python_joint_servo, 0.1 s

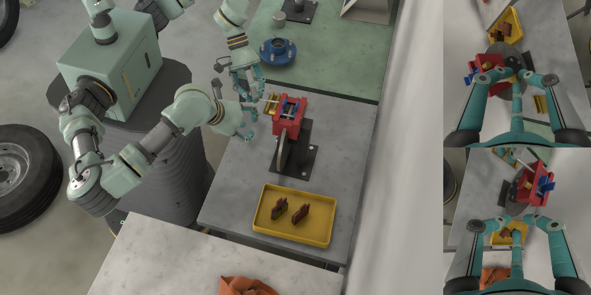R joints 116 49 -88 110 -94 78 -133, 503 -122 295, 34 51 -79, 94 -15 31, 26, tips 0 -21 146, 18 10 147, -19 10 146. L joints 120 38 -101 128 -115 61 -92, 465 26 232, 45 -49 -75, -89 -20 -40, 14, tips 0 11 147, 15 -8 147, -14 -8 147. Torso joints 264. Base. Camera 765 -789 1217, -27 51 -82, 93 37 -7
right.servo_j([2.022, 0.851, -1.535, 1.918, -1.639, 1.364, -2.330])
right.gripper.move(0.026)
right.move_thumb(0.000, -0.021, 0.146)
right.move_index(0.018, 0.010, 0.147)
right.move_middle(-0.019, 0.010, 0.146)
left.servo_j([2.091, 0.658, -1.762, 2.231, -2.005, 1.064, -1.607])
left.gripper.move(0.014)
left.move_thumb(0.000, 0.011, 0.147)
left.move_index(0.015, -0.008, 0.147)
left.move_middle(-0.014, -0.008, 0.147)
torso.move(0.264)
base.move(0.000, 0.000, 0.000)

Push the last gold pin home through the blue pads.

right.move_thumb(0.000, -0.020, 0.146)
right.move_index(0.019, 0.010, 0.147)
right.move_middle(-0.018, 0.010, 0.146)
left.gripper.move(0.011)
left.move_thumb(0.000, 0.006, 0.147)
left.move_index(0.014, -0.007, 0.147)
left.move_middle(-0.014, -0.009, 0.147)
